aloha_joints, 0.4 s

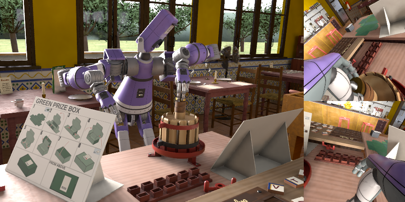R joints 97 68 -61 96 82 -57 31, 585 -298 223, 0 34 -94, 100 1 1, 72, tips 15 3 125, 24 90 125, 6 90 126, -10 40 66. L joints 143 30 -101 99 78 -66 60, 573 24 310, 0 -1 -100, -97 26 0, 39, tips 15 -18 124, 24 -69 125, 7 -73 125, -10 -43 56. Torso joints 380. Base. Camera 1905 -625 616, -91 34 -22, 35 94 3
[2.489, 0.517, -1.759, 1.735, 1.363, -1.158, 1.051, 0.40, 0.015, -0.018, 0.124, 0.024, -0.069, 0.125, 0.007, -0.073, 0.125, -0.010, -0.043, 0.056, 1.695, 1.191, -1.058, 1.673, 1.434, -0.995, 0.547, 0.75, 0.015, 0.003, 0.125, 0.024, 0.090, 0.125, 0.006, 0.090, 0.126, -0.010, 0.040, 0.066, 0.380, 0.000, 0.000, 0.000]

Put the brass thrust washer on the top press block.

[2.492, 0.517, -1.787, 1.746, 1.353, -1.134, 1.067, 0.24, 0.016, -0.031, 0.122, 0.023, -0.066, 0.125, 0.007, -0.064, 0.122, -0.010, -0.043, 0.056, 1.695, 1.190, -1.058, 1.672, 1.434, -0.995, 0.546, 0.75, 0.015, 0.003, 0.125, 0.023, 0.090, 0.125, 0.006, 0.090, 0.126, -0.010, 0.040, 0.066, 0.380, 0.000, 0.000, 0.000]
